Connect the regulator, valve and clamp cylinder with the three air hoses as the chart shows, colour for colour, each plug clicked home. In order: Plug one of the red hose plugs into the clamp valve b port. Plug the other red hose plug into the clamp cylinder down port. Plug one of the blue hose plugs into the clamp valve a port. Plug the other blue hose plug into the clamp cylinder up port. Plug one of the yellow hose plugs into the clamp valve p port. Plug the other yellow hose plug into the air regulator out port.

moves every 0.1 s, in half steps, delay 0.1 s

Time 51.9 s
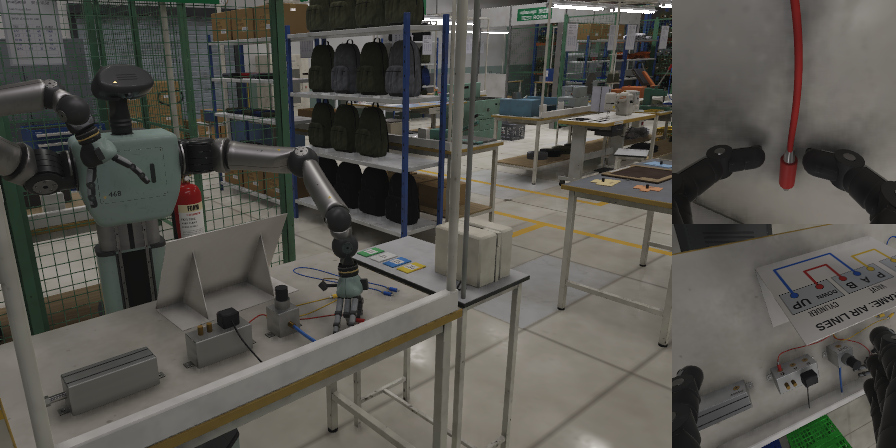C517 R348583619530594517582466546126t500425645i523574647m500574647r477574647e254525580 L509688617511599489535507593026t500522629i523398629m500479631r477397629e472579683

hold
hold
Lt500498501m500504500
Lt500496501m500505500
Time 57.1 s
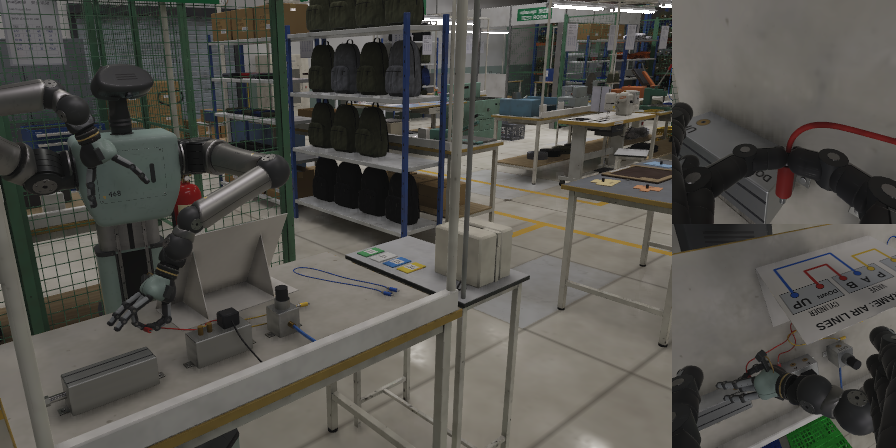C517 R348584619530594517582466546126t500425645i523574647m500574647r477574647e254525580 L366667572461584462565555553000t500512629i523423646m500495632r477423646e452577644

L459540469495504504500e461538470
L487546485
L500542494
L506530500t500489493m500518487
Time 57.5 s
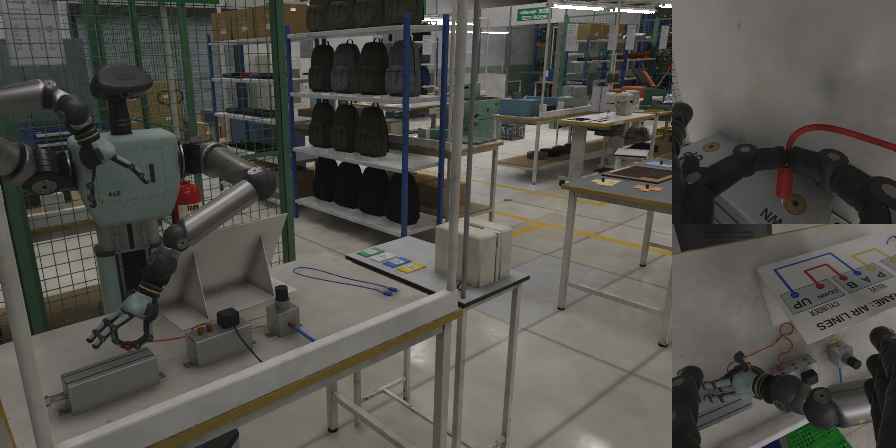C517 R348583618530594517582466546126t500425645i523574647m500574647r477574647e254525580 L358676565458582461565557550000t500512629i523423646m500495632r477423646e443585636

L504512502t500492496i500501500m500513492r500502500
L501502502t500493496m500512492r500501500
hold
Li500499499r500498500
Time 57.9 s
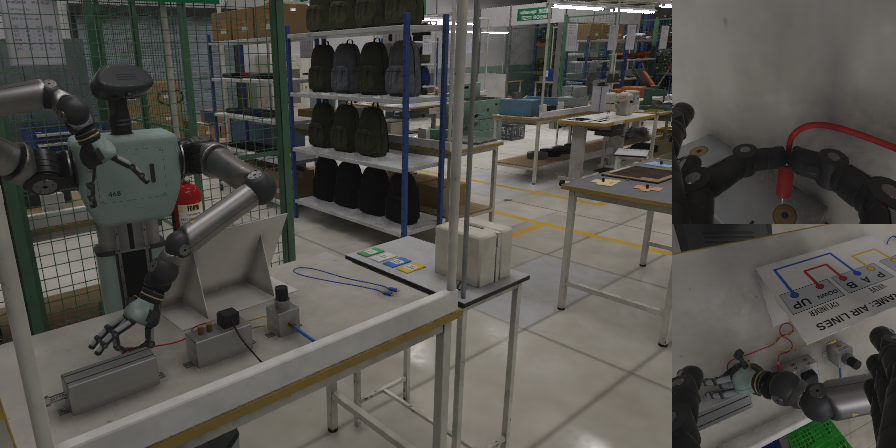C517 R348584618530594517582466546126t500425645i523574647m500574647r477574647e254525580 L358679565458582461565557550000t500512630i523424646m500495632r477424646e443588636

hold
hold
L504498505
hold
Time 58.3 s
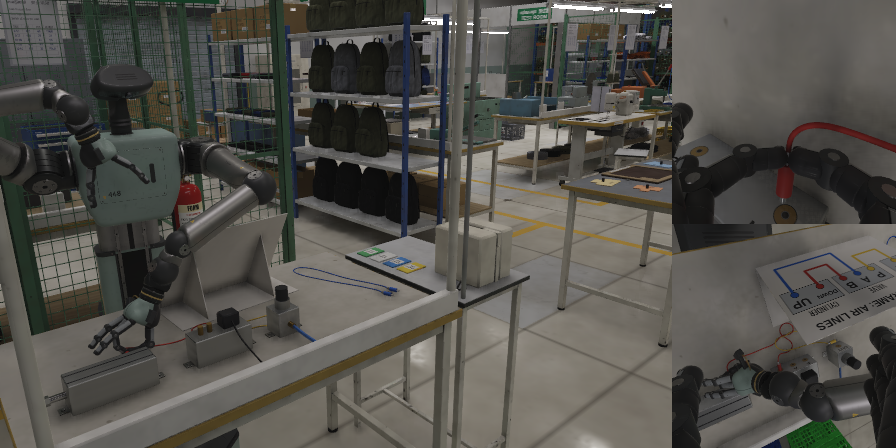C517 R348584618530594517582466546126t500425645i523574647m500574647r477574647e254525580 L358679565458582461565557550000t500512630i523423645m500495632r477422646e443588636

hold
hold
Li500490495r500490494
Li500487493r500487493
Li500487493r500487492
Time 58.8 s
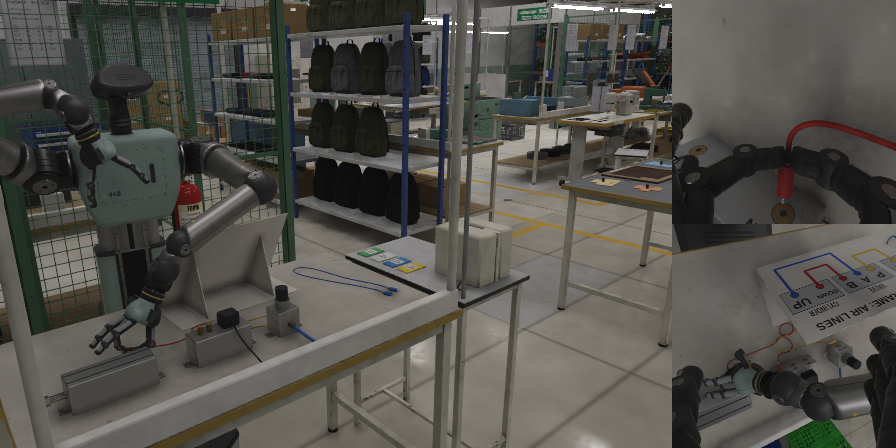C517 R348584618530594517582466546126t500425645i523574647m500574647r477574647e254525580 L359679565458582461565557550000t500512630i523422644m500495632r477421645e443588637

Li500487492r500487492
Li500488492r500489492
Li500489492r500489492
Li500491493r500495495
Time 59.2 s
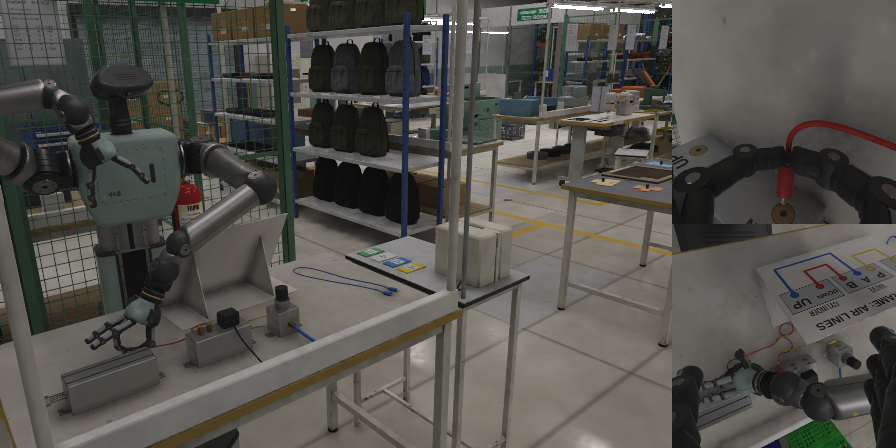C517 R348584618530594517582466546126t500425645i523574647m500574647r477574647e254525580 L359679565458582461565557550000t500512630i523405635m500495632r477404635e443588637

Lr500496496
hold
hold
L506498495508506506500
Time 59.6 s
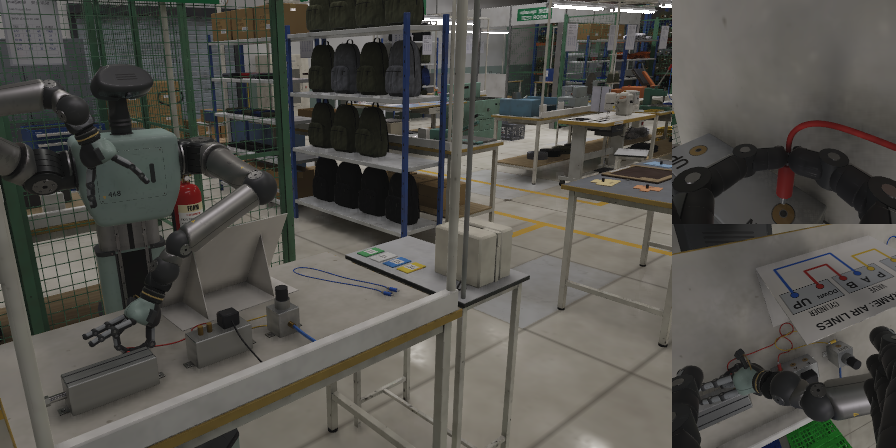C517 R348584618530594517582466546126t500425645i523574647m500574647r477574647e254525580 L359679565458582461565557550000t500512630i523396628m500495632r477398630e443588637

L511498488516512513500
L516498484520514515500
L517498483521514516500
L517496483515510511500
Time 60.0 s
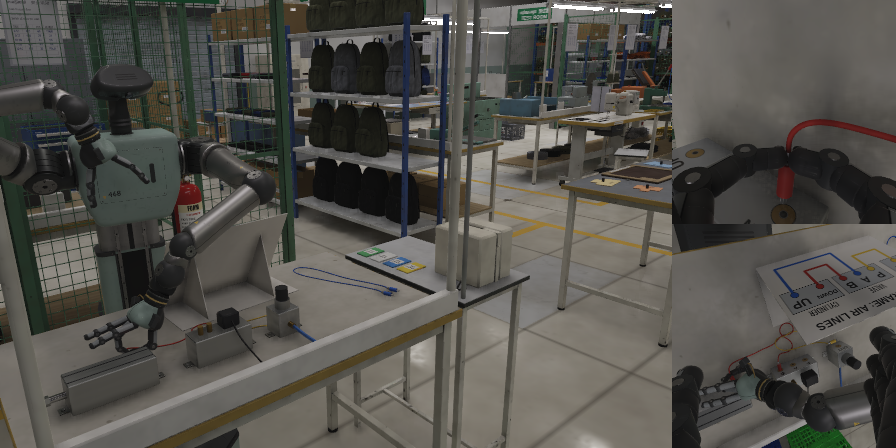C517 R348584618530594517582466546126t500425645i523574647m500574647r477574647e254525580 L360679563450582472564557551000t500512630i523396628m500495632r477398629e442588636

L514496486505504506500
L512496487
L514496488500500500500
L516496484
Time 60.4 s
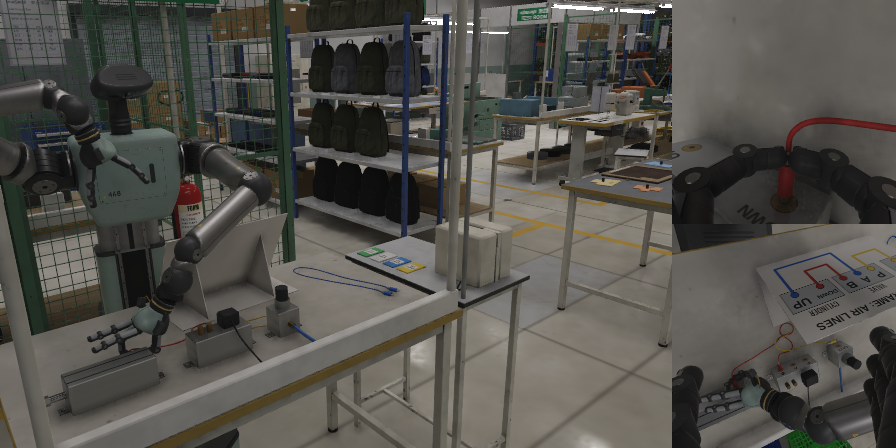C517 R348584618530594517582466546126t500425645i523574647m500574647r477574647e254525580 L363679560444580480563557552000t500513630i523396628m500495632r477398629e440588634

L519496482
L523496478
L525494474
Li500499499r500499499
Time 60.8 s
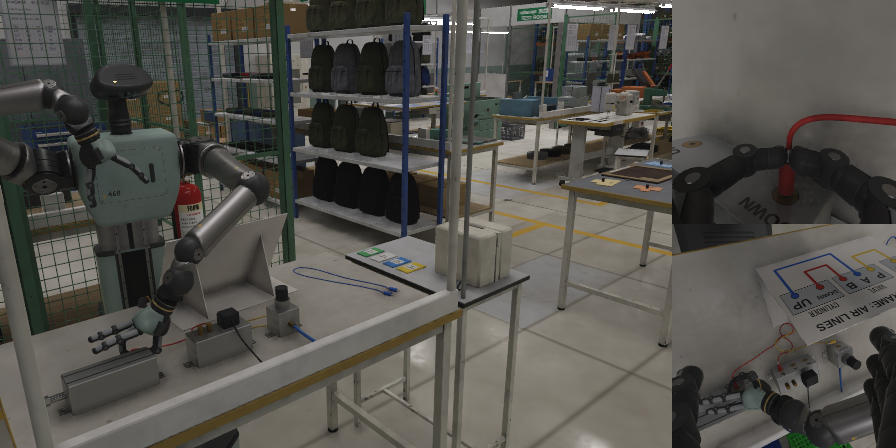C517 R348583619530594517582466546126t500425645i523574647m500574647r477574647e254525580 L364678559443580481564557552000t500513630i523396628m500495632r477398629e439588633

L519494482
Lt500493496
hold
hold
L514494488e502490499
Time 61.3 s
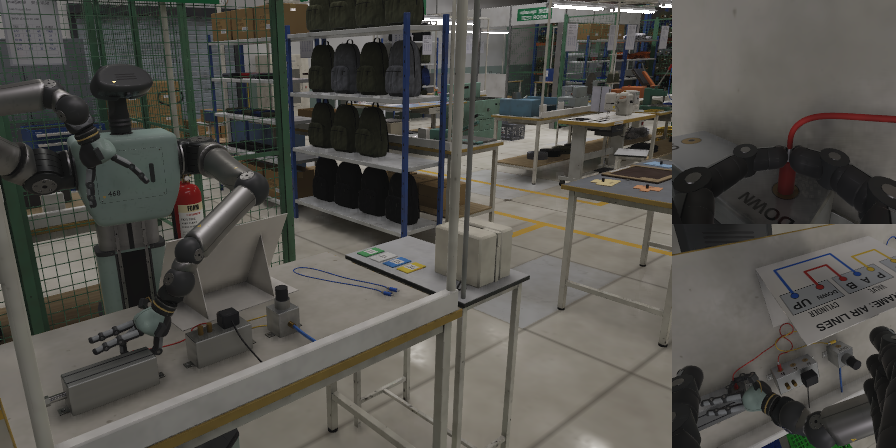C517 R348583619530594517582466546126t500425645i523574647m500574647r477574647e254525580 L365678558443580482563557552000t500513631i523396628m500495632r477397628e438588633

L508496494e502490499
L504496499
L500498503
L498498504
